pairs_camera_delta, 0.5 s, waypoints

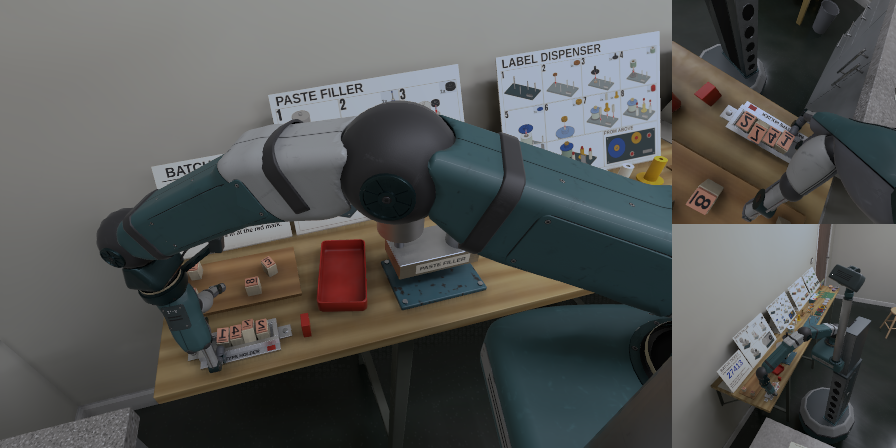R -201 170 655, 13 22 97, 14 96 -24, 62, tips 23 -13 123, 25 89 99, 5 41 64. Camera 576, -7 -75 -66

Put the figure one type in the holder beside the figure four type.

position x=+1 y=+2 z=-2 rotation rx=+0.1 ry=+0.0 rz=+0.0 grip=+1 thumb thumb_x=+1 thumb_y=+0 thumb_z=-1 index index_x=+0 index_y=+0 index_z=+0 middle middle_x=+0 middle_y=+0 middle_z=+0
